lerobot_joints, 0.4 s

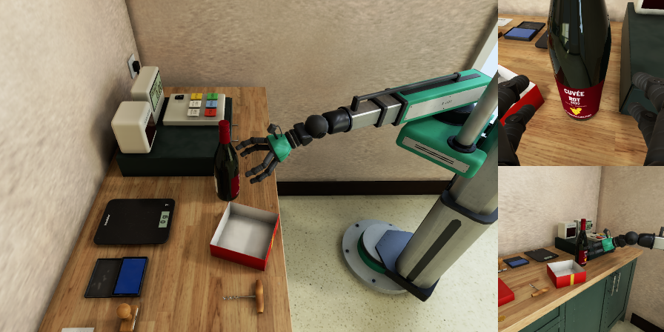R joints -66 51 95 -15 -26 107, 419 763 128, 47 78 -42, 85 -52 0, 108, tips 18 -62 147, 18 62 147, -18 62 147, -18 -62 147. Torso joints 812. Camera -72 1272 811, 49 -52 -70, -72 -69 1
{"j1.pos": -66.1, "j2.pos": 50.9, "j3.pos": 95.2, "j4.pos": -15.1, "j5.pos": -26.0, "j6.pos": 107.0, "grip.pos": 86, "thumb_x.pos": 18.4, "thumb_y.pos": -61.8, "thumb_z.pos": 146.8, "index_x.pos": 18.4, "index_y.pos": 62.0, "index_z.pos": 146.9, "middle_x.pos": -18.4, "middle_y.pos": 62.0, "middle_z.pos": 146.6, "ring_x.pos": -18.4, "ring_y.pos": -62.2, "ring_z.pos": 146.7, "t1.pos": 812.0}

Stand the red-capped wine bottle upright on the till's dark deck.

{"j1.pos": -65.6, "j2.pos": 75.9, "j3.pos": 119.7, "j4.pos": -14.1, "j5.pos": -25.9, "j6.pos": 105.8, "grip.pos": 86, "thumb_x.pos": 18.4, "thumb_y.pos": -61.7, "thumb_z.pos": 146.8, "index_x.pos": 18.4, "index_y.pos": 62.7, "index_z.pos": 146.1, "middle_x.pos": -18.4, "middle_y.pos": 61.7, "middle_z.pos": 146.6, "ring_x.pos": -18.4, "ring_y.pos": -62.7, "ring_z.pos": 147.3, "t1.pos": 812.0}
